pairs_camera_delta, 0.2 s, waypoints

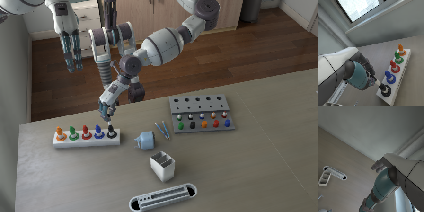R -271 -171 971, -1 71 70, 25 68 -69, 119, tips 21 -14 152, 30 130 154, 6 130 155. L -228 37 1381, -10 76 64, 55 -49 67, 8, tips 20 -47 153, 31 -73 155, 6 -78 155. Camera 1932, 1 -71 -70

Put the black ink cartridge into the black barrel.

R: position x=+0 y=+0 z=+0 | L: position x=+0 y=+24 z=+24 grip=-8 thumb thumb_x=+1 thumb_y=-4 thumb_z=-1 index index_x=+0 index_y=+4 index_z=-1 middle middle_x=+0 middle_y=+0 middle_z=+0
